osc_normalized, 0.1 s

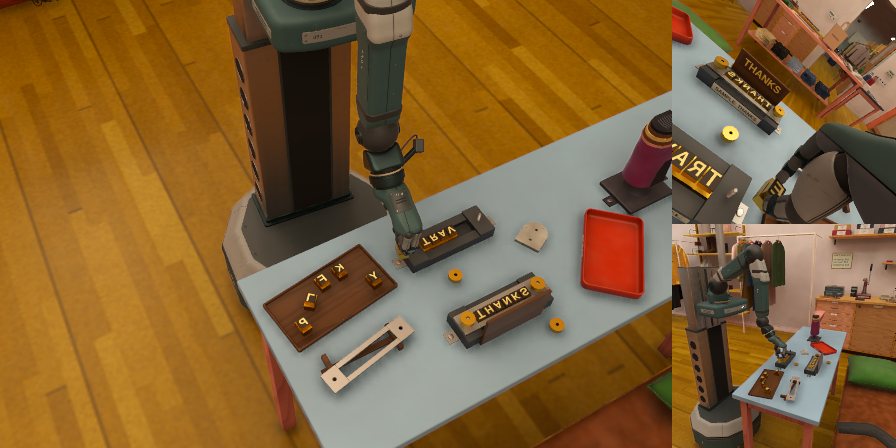R 508 2 806, 0 -1 -100, 100 -2 0, 7, tips 15 31 125, 15 64 125, 7 44 67. Camera 1160 -403 1894, -55 22 -80, 39 92 -1

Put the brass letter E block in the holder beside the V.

[-0.018, 0.145, 0.001, 0.011, -0.005, 0.084, 1.00, 0.000, 0.000, 0.000, 0.000, 0.000, 0.000, 0.000, 0.000, 0.000]
